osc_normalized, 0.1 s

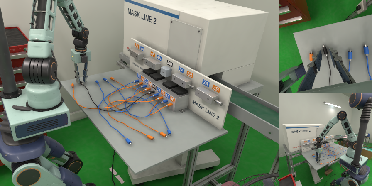R 307 324 34, -1 9 -100, 100 7 0, 30. Base. Camera -151 -991 696, 48 73 -48, 85 -53 5

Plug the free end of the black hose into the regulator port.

[-0.001, -0.002, -0.019, 0.000, 0.000, 0.000, 0.57, 0.000, 0.000, 0.000]
